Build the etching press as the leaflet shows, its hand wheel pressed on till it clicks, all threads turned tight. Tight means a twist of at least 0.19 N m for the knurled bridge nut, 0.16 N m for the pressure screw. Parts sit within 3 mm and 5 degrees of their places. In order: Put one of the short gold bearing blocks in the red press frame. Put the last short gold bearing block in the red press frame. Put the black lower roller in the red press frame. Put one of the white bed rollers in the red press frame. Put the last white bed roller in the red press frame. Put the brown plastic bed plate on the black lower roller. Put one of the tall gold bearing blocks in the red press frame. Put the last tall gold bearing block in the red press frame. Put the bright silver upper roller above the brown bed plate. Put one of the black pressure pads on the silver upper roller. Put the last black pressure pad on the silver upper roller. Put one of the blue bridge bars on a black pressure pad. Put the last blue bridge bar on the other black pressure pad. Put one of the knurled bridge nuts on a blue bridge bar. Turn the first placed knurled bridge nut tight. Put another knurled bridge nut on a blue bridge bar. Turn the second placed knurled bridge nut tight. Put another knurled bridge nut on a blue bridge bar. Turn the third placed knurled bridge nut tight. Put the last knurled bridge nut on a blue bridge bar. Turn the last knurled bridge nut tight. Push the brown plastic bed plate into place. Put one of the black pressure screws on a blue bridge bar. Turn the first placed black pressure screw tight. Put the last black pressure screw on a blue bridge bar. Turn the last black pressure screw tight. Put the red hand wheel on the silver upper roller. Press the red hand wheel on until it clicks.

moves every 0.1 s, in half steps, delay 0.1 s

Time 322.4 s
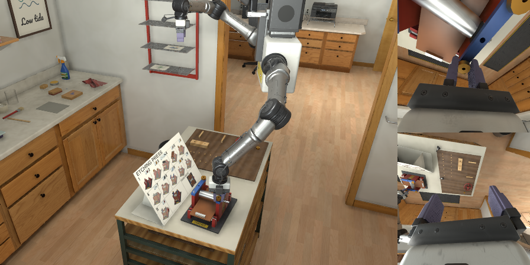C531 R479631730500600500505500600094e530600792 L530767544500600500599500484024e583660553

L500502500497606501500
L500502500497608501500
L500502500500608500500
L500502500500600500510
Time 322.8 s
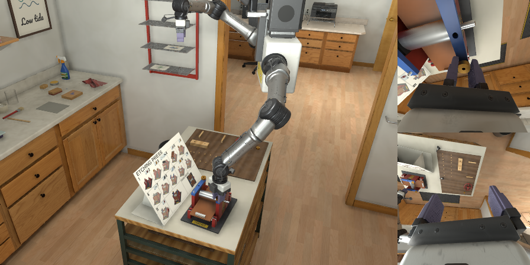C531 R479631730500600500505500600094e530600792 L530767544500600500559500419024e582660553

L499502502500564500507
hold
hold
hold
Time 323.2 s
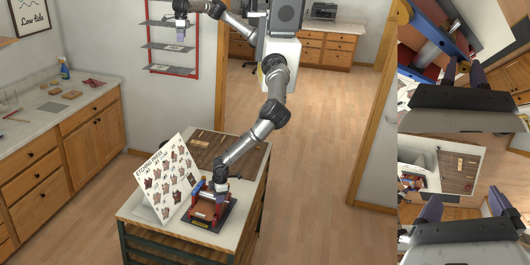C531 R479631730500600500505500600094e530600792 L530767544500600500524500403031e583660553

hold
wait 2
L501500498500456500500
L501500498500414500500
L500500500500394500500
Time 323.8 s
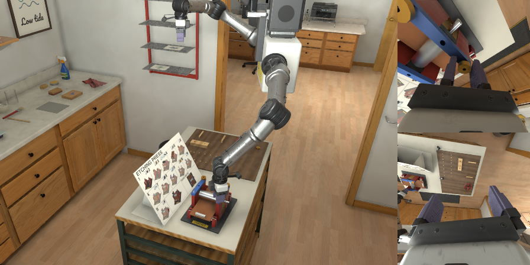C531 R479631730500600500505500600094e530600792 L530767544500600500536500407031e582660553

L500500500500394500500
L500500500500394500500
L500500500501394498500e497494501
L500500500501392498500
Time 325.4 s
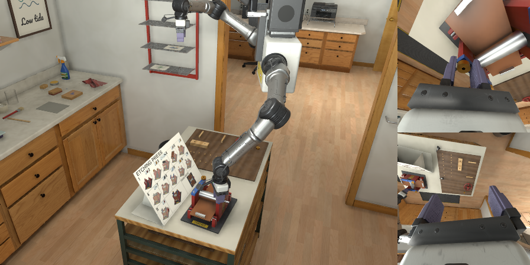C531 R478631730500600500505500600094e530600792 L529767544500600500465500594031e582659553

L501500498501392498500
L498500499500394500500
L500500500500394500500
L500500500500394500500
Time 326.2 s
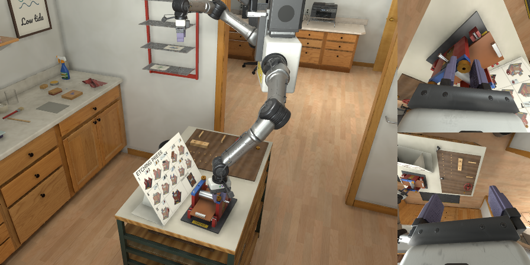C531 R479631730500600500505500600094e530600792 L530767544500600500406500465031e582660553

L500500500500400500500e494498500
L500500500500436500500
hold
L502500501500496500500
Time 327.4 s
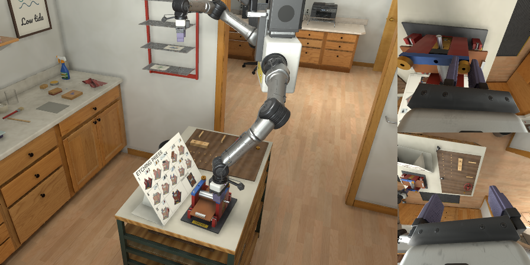C531 R478631730500600500505500600094e530600792 L530767544500600500449500414024e582659553

L499500502500582500500
L499500502500604500500
L499500502500608500500
L499500502500608500500
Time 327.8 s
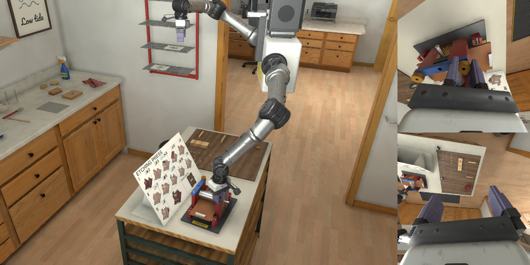C531 R479631730500600500505500600094e530600792 L530767544500600500414500449023e582659553

L499502502500608500500
L501502503500608500500
L501502503500608500500
L501502503500606500500
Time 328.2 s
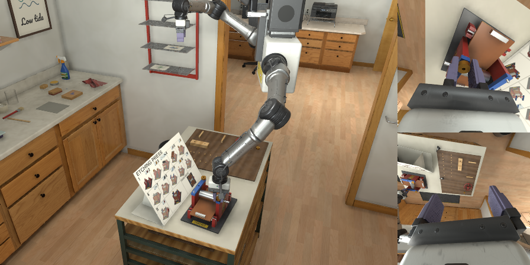C531 R478631730500600500505500600094e530600792 L530767544500600500403500525023e582660553

L501502503500606500500
L501502503500608500500e496496501
L501502503500608500500
L501502503500608500500
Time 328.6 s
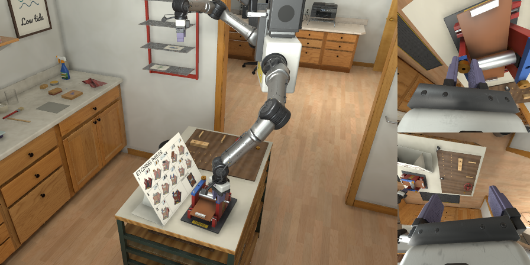C531 R478631730500600500505500600094e530600792 L530767544501600500449500586023e582660553

L501502503500608500500
L501502503500608500500
L501502503500608500500
L501502503500606500500
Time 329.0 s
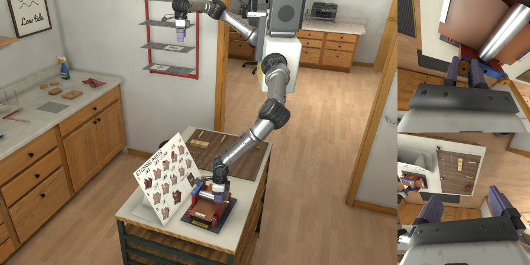C531 R478631730500600500505500600094e530600792 L530767544501600500525500597023e582660553

L502502501500606500500
L502502501500608500500
L502502501500608500500
L501502503500606500500
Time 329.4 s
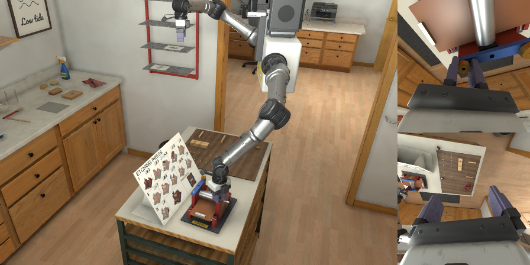C531 R478631730500600500505500600094e530600792 L530767544501600500586499550023e582660553

L501502503500606500500
L500502500500608500500e496496501
L500502500500608500500
L500502500500606500500
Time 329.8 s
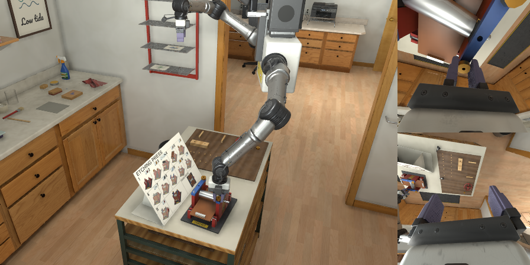C531 R478631730500600500505500600094e530600792 L530767544501600500597499475023e582660553

L500502500500606500500
L500502500500608500500
L499502502500600500510
L499502502500562500507
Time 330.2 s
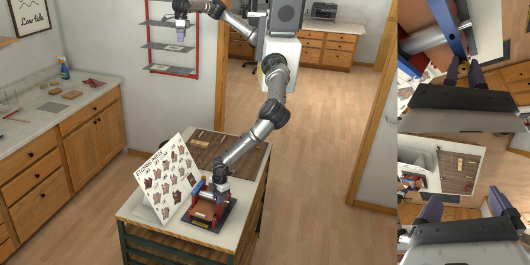C531 R479631730500600500505500600094e530600792 L530768544501600500550499414023e582660553

L499502502500524500500
hold
hold
hold
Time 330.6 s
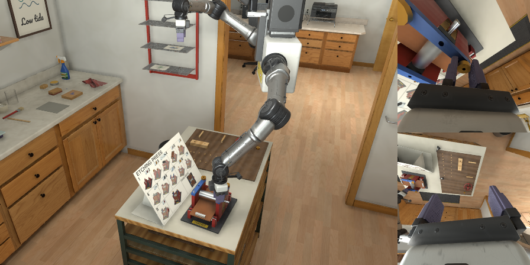C531 R479631730500600500505500600094e530600792 L530768544501600500524500403030e582660553

hold
hold
L501500498500456500500
L501498498500412500500
L500498500500394500500
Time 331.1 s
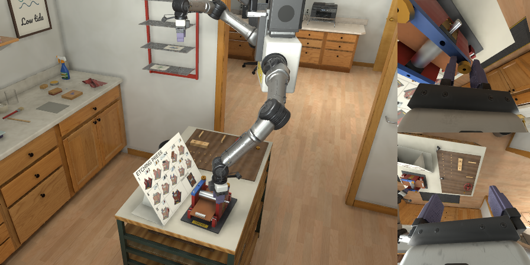C531 R479631730500600500505500600094e530600792 L530768544501600500535500406030e582660553

L500500500499394502500
L500500500499394502500
L500500500500394500500e494498500
L500500500500392500500
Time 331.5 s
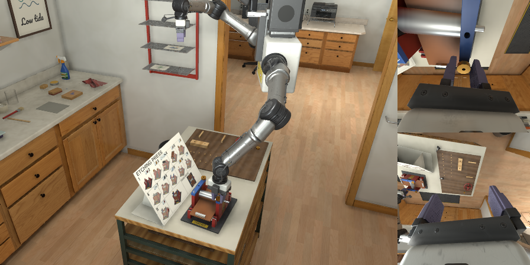C531 R479631730500600500505500600094e530600792 L530768544500600499591500458030e583660553

L498498499500392500500
L503500499500392500500
L500500500500394500500
L500500500500394500500
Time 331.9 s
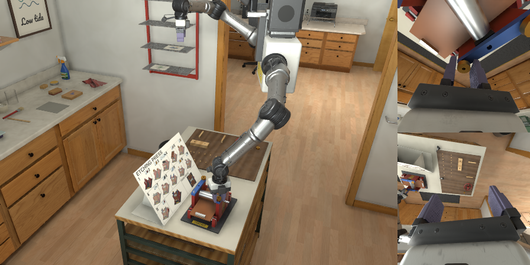C531 R478631730500600500505500600094e530600792 L530767544500600499594500535030e582660553

L500500500500394500500
L500500500500394500500
L500500500500392500500
L500498500500392500500
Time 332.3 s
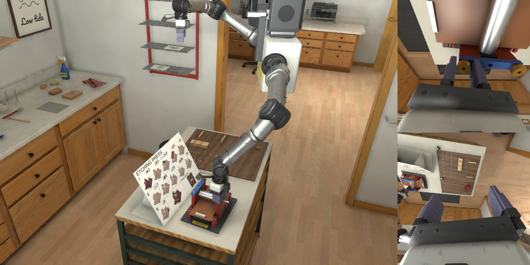C531 R479631730500600500505500600094e530600792 L530767544501600499542500591030e582660553

L500498500500392500500e496492501
L500500500500394500500
L498500499499394502500
L502500501500394500500
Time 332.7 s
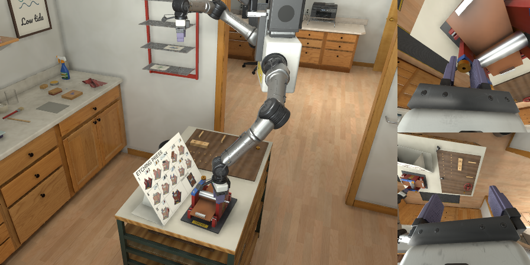C531 R478631730500600500505500600094e530600792 L529767544501600500465501594030e582659553

L500498500500392500500
L500500500500392500500
L500500500500392500500
L500500500499394502500
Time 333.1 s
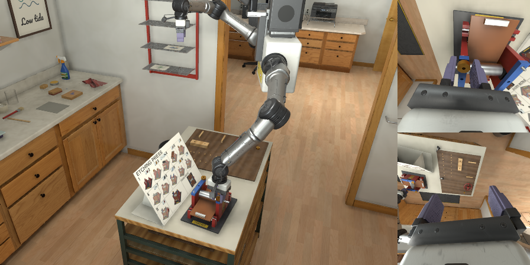C531 R478631730500600500505500600094e530600792 L530767544501600500409501542030e582660553

L500500500499394502500
L500500500500394500500
L498498499500392500500
L498498499500394500500
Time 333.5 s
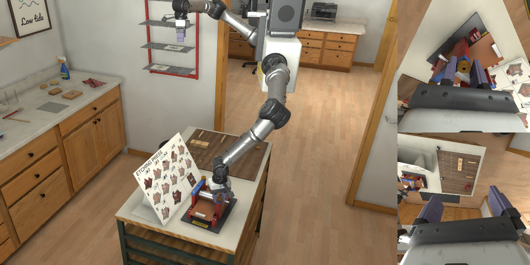C531 R479631730500600500505500600094e530600792 L530767544501600500406501465030e582660553

L500500500500400500500
L500500500500436500500
hold
hold
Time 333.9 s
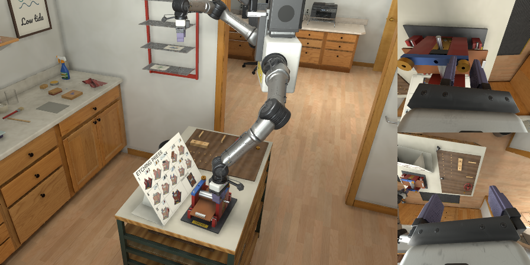C531 R478631730500600500505500600094e530600792 L529767544501600500448500415030e582660553

L500500500500500500470
hold
hold
hold
hold
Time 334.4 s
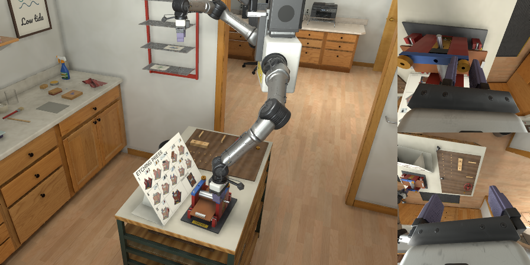C531 R479631730500600500505500600094e530600792 L530767544501600500449501414024e582660553

hold
L501500498499508502500
L501500498499544502500
L501500498500582500500e494496500
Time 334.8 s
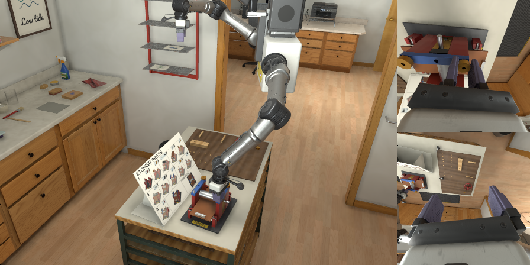C531 R479631731500600500505500600094e530600792 L530767544501600500447500415023e583660553

L501500498500602500500
L501500498500608500500
L501500498500608500500
L501500498500606500500
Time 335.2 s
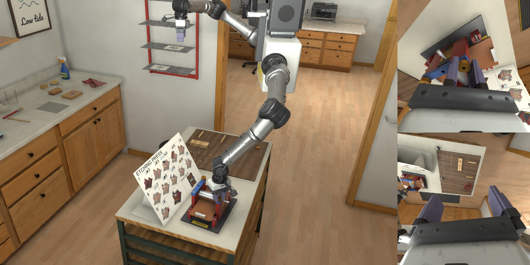C531 R478631731500600500505500600094e530600792 L530767544501600500406501467023e582659553

L501500498500608500500
L501500498500608500500
L501500498500606500500
L501500498500606500500
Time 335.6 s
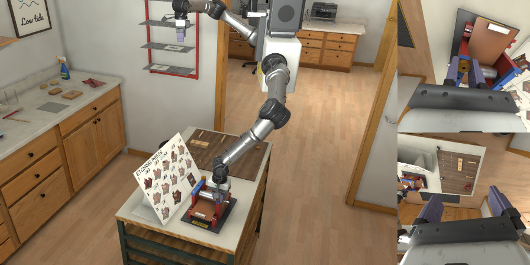C531 R479631731500600500505500600094e530600792 L530767544501600500410501544023e582660553

L501500498500608500500
L499500497500606500500
L499500497500606500500
L499500497500608500500e496496501
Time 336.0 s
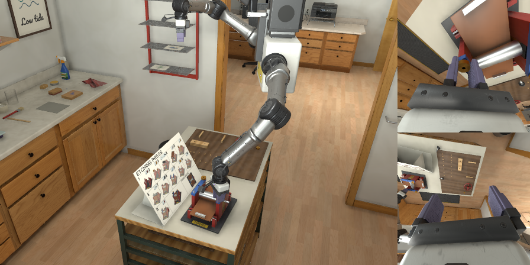C531 R479631731500600500505500600094e530600792 L530767544501600500467500594023e583660553

L501502498500608500500
L498502499500606500500
L500502500500606500500
L500502500500608500500
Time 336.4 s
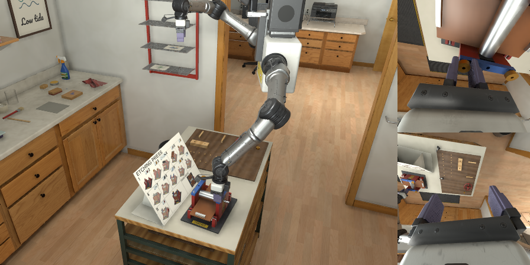C531 R479631730500600500505500600094e530600792 L530767544501600500543500590023e582659553

L500502500500608500500
L500502500500608500500
L500502500500606500500
L500502500500608500500
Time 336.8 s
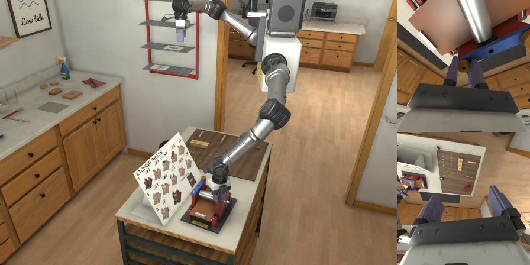C531 R478631730500600500505500600094e530600792 L530767544501600500594500533023e582660553

L500502500500608500500
L500502500500604500500
L500502500500568500500
hold
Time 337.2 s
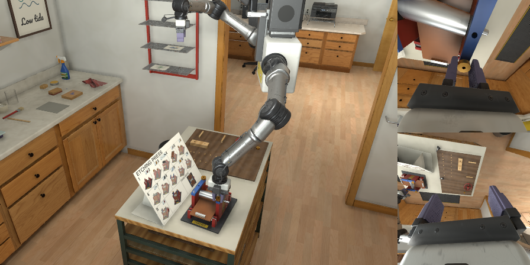C531 R478631730500600500505500600094e530600792 L529767544501600500591499460026e583660553

hold
hold
L502500501500528500500
L502500501500552500500
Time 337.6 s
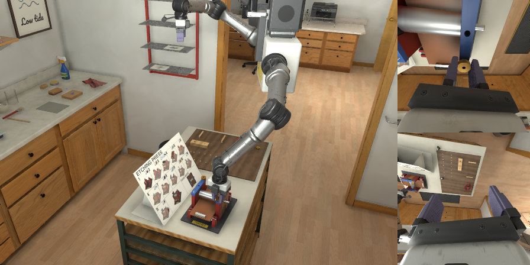C531 R478631730500600500505500600094e530600792 L529767544500600500586500450025e583660553

L500500500500540500500e494496500
hold
L500500500500502500500
hold
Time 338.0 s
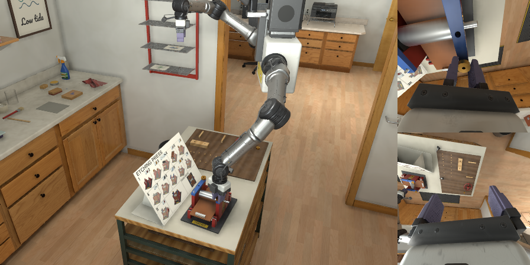C531 R479631730500600500505500600094e530600792 L530767544500600500571500430024e582659553

hold
L500500500500500500512
hold
hold
hold
